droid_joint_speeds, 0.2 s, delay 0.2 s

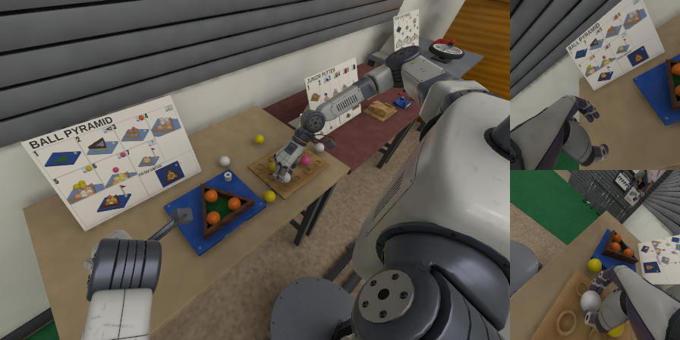R joints 80 63 -116 112 100 -28 -45, 412 -201 34, 0 0 -100, 20 98 0, 36, tips 15 21 124, 24 72 126, 6 72 125, -9 40 62, -21 40 56. L joints 25 80 -30 128 53 -65 48, 470 340 193, 0 0 -100, -100 0 0, 50, tips 15 -14 124, 23 -79 125, 6 -79 125, -10 -40 66, -21 -39 60. Torso joints 725. Base. Camera 189 355 691, 37 -56 -74, -80 -60 6

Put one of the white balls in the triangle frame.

[0.41, -0.24, -0.05, 0.15, -0.30, -0.22, 0.73, 0.78, 0.000, 0.000, 0.000, 0.000, 0.000, 0.000, 0.000, 0.000, 0.000, 0.000, 0.000, -0.005, 0.000, 0.003, -0.007, 0.00, -0.01, 0.00, -0.01, 0.00, 0.00, -0.01, 0.48, 0.000, 0.000, 0.000, 0.000, 0.000, 0.000, 0.000, 0.000, 0.000, 0.000, 0.000, 0.000, 0.000, 0.000, 0.000, 0.000, 0.000, 0.000, 0.00]
